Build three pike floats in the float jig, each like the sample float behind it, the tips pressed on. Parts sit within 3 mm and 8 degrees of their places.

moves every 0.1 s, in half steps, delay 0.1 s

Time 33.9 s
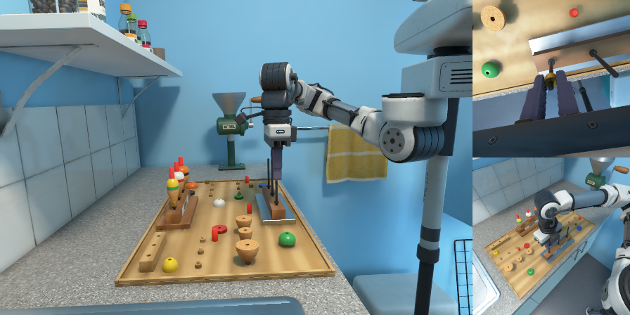C511 R522551426500600500497500600015e563505507

R501562498
R500544500500500500514
R500524500
hold
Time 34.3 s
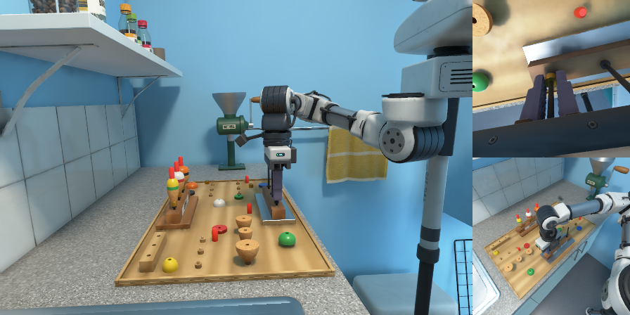C511 R522561426500600500497500600015e562510508

hold
hold
hold
hold
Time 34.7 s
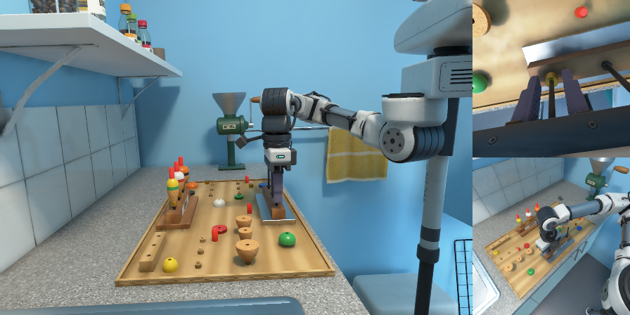C511 R522561426500600500497500600029e562510508

hold
hold
R500470500
R499440502
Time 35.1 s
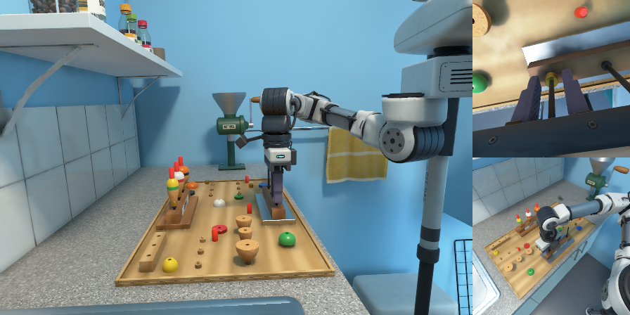C511 R522559426500600500497500600029e562509508

R499412504
R495402509500502500500
R486406527500504500500e519458495
R476424547501506498500
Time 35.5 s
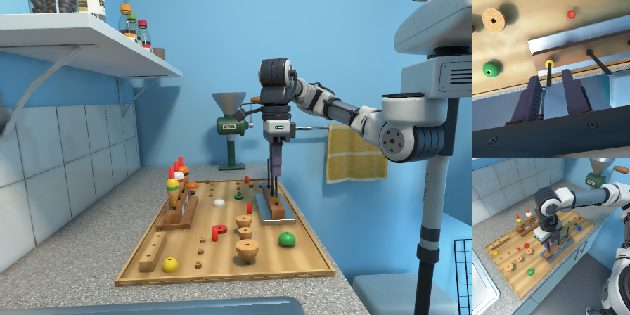C511 R521543427500600500497500600029e564503507

R467462571501508498500e539492515
R464500588500510500500e556492519
R466528595500510500500e560504524
R469540595502510501500e550520524
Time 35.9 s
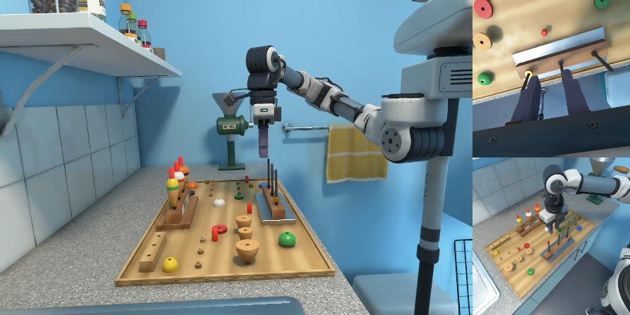C511 R515537443500600500504500600029e572499509

R473548596500510500500e543536523
R478550597500510500500
R483548596502510501500
R488546597502510501500
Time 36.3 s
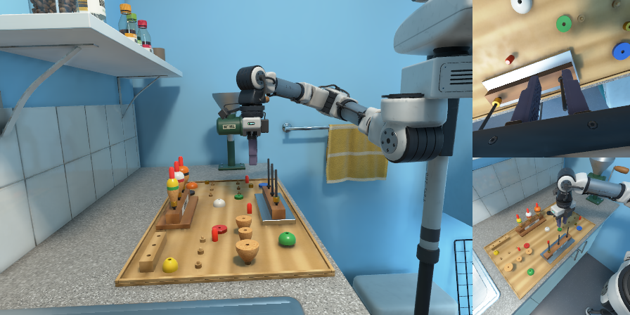C511 R509548465500600500511500599029e584507515

R492546598502510501500
R495548598500510500500
R500548597500510500500
R506546593502510501500
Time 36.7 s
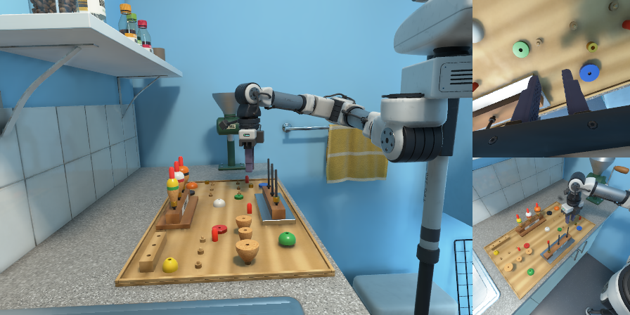C511 R508558485500600499519501598029e592515518

R507538579502508501500
R507528559500506500500
R504516531
R503506512
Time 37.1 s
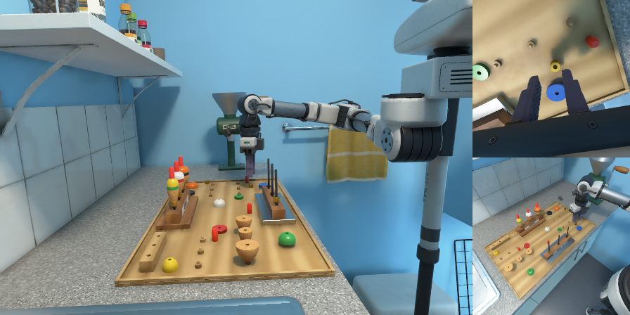C511 R510564498500600499523501597029e598519519

hold
hold
R498500499
hold
R498500499
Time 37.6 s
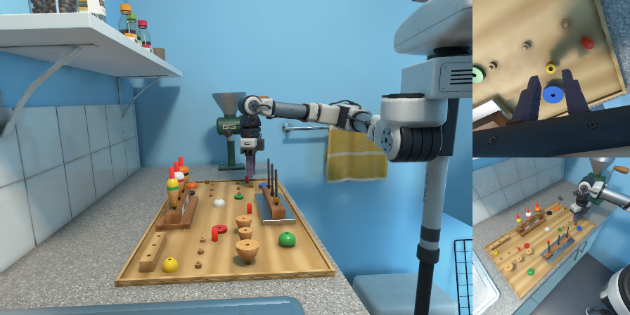C511 R509564498500600500523500597029e598519519

R498500499
hold
hold
hold
R500522500
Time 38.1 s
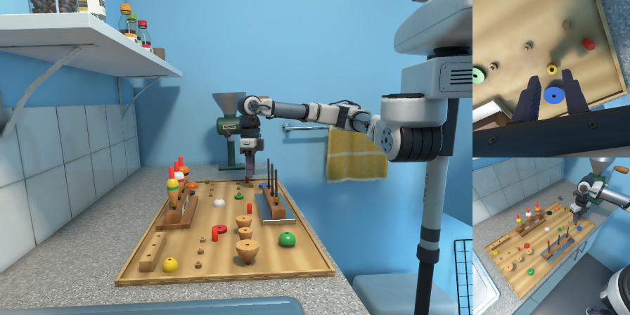C511 R509564498500600500523500597029e598519519

R500544500
R500550500
R500538500
R500520500
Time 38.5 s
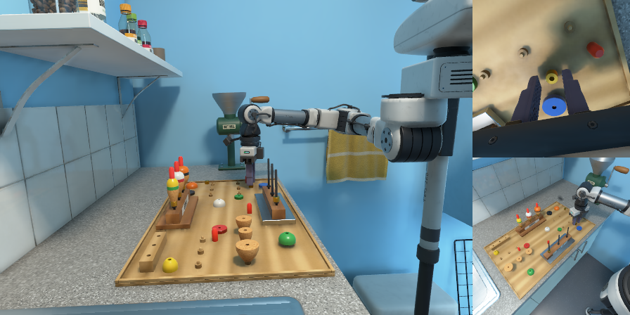C511 R509573498500600500523500597029e598523519

hold
hold
R500500500500500500471
hold
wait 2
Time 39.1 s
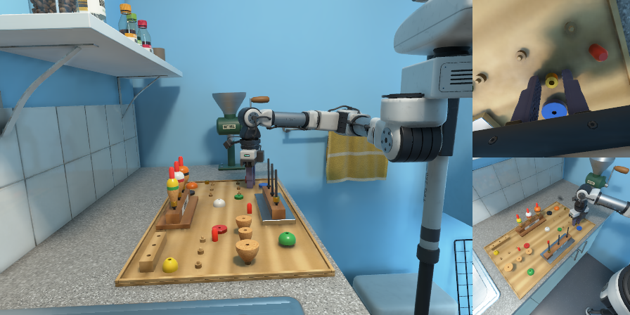C511 R509574498500600500523500597029e598523519

hold
hold
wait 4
R502500501
hold
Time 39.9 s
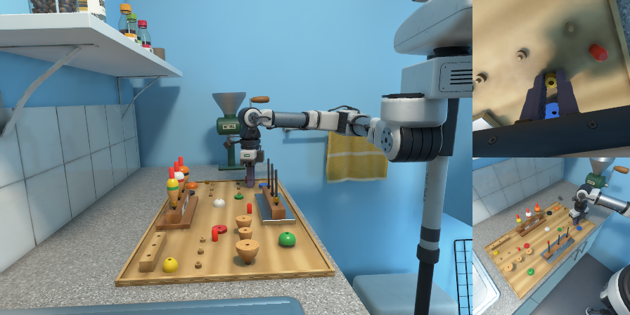C511 R509574498500600500523500597015e598523519

hold
hold
R497470488500498500500
R495442471500496500500
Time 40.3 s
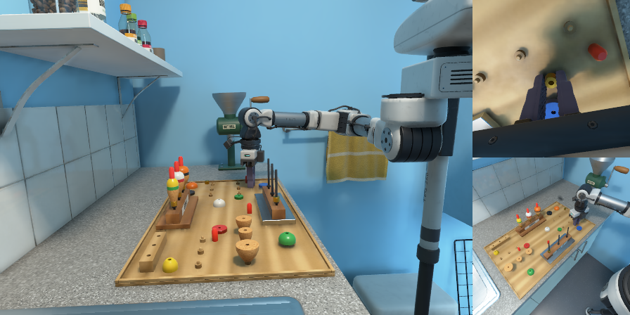C511 R509572498500600500523500597015e598522519

R492430443502492501500
R491436417500490500500
R494438401500488500500
R501440399500486500500
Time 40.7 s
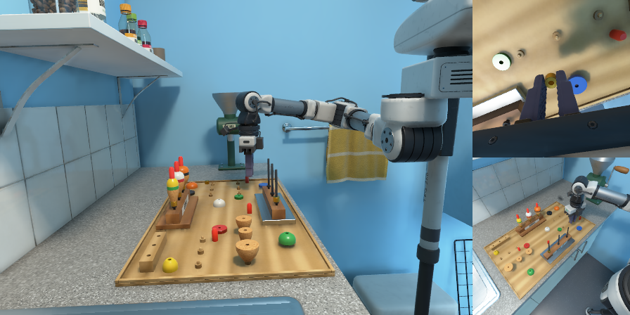C511 R508560485500600500517500599015e593516518

R511442399500486500500
R518442400498486499500e470430479
R526442401498486499500e480422477
R534442405498486499500
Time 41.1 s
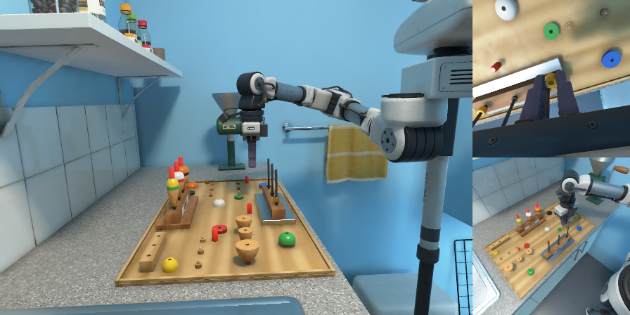C511 R511546461500600500506500600015e585502514

R539446411498488499500
R539454421498490499500
R532478443500492500500
R522504466500494500500
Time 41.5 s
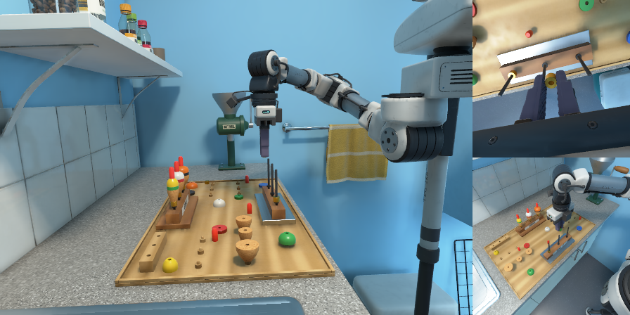C511 R518537446500600500499500600015e581496511

R508512486
R502506497
hold
hold
